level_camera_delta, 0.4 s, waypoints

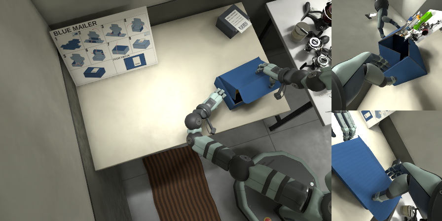R 414 1118 470, 0 100 2, -58 -2 81, 69, tips 13 -1 105, 17 80 105, 3 80 105, -11 80 102. L 234 1188 400, 39 83 39, -53 55 -65, 30, tips 12 -18 104, 17 -61 106, 3 -61 105, -11 -62 102. Base. Camera 1291, -1 96 28, 100 1 0

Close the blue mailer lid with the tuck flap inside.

R500501501500500500498t500502500i500500500m500500500r500501499 L522508517505510502501t500500500r500500500 B500500500
